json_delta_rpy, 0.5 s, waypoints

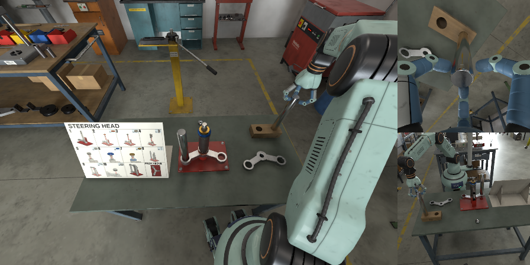R 448 -377 272, 0 0 -100, -19 -98 0, 41, tips 0 -29 133, 25 14 133, -25 14 133. Base. Camera 45 192 734, 57 -14 -81, -24 -97 0

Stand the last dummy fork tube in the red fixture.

{"arm": {"position": {"x": -0.3, "y": 0.2, "z": -7.1}, "grip": 0.21, "thumb": {"thumb_x": 0.0, "thumb_y": 2.5, "thumb_z": 0.1}, "index": {"index_x": -6.0, "index_y": -2.5, "index_z": 0.1}, "middle": {"middle_x": 7.2, "middle_y": -3.7, "middle_z": 0.0}}, "base": {"forward": -0.1, "left": 0.2, "turn_left": 0.0}}
